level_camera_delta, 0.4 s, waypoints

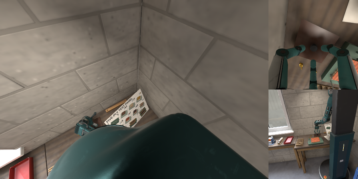R -397 890 184, 0 100 0, 40 0 -92, 54, tips 0 -35 153, 30 17 152, -30 18 153. Base. Camera 968, 0 83 55, 100 0 0

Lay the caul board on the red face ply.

R501537499501501500499t500500500i499500500m500500500 B500500500
